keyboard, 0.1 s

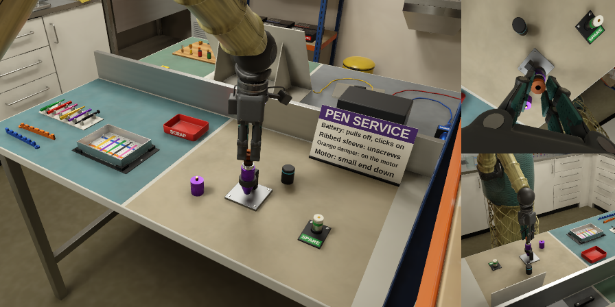R 46 487 735, -1 100 0, -11 0 -99, 24. Base. Camera 632, 0 56 83, 100 -1 0

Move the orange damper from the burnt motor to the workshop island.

> a6 r7 w6 x4
